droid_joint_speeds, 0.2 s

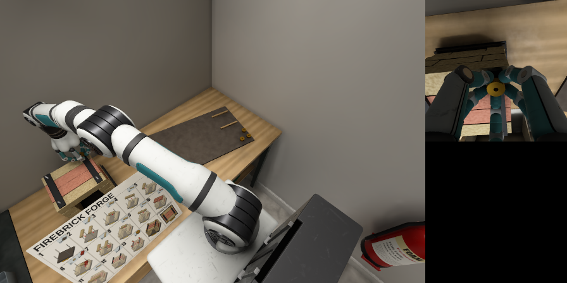R joints -18 63 49 0 67 168, 748 221 180, 0 0 -100, -87 -50 0, 23, tips 0 -20 146, 19 -7 146, 12 16 146, -12 16 146, -19 -6 146. Torso joints 781. Base. Camera -4 136 899, 43 -43 -79, -70 -71 0

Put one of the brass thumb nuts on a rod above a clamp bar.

[0.00, -0.01, 0.01, 0.00, 0.00, -0.10, 0.84, 0.000, -0.008, 0.001, 0.009, -0.003, 0.001, 0.000, 0.000, 0.000, -0.010, 0.006, 0.002, -0.006, -0.004, 0.002, 0.000, 0.000, 0.000, 0.00]
